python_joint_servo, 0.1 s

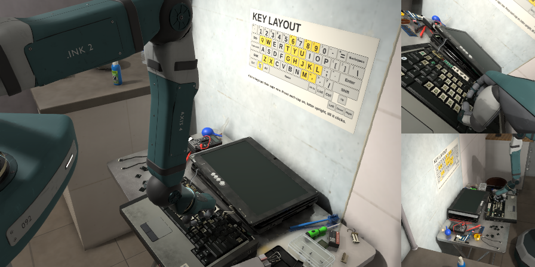R joints -45 74 116 -47 7, 353 321 34, -4 7 -100, 77 64 1, 5, tips 18 31 106, 18 60 108, 7 43 69. Torso joints 753. Base. Camera 387 -313 695, -4 86 -51, 100 5 0
arm.servo_j([-0.787, 1.289, 2.018, -0.828, 0.123])
arm.gripper.move(0.005)
arm.move_thumb(0.018, 0.031, 0.106)
arm.move_index(0.018, 0.060, 0.108)
arm.move_middle(0.007, 0.043, 0.069)
torso.move(0.753)
base.move(0.000, 0.000, 0.000)

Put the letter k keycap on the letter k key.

arm.servo_j([-0.787, 1.304, 2.004, -0.826, 0.120])
arm.gripper.move(0.003)
arm.move_thumb(0.018, 0.032, 0.105)
arm.move_index(0.018, 0.057, 0.107)
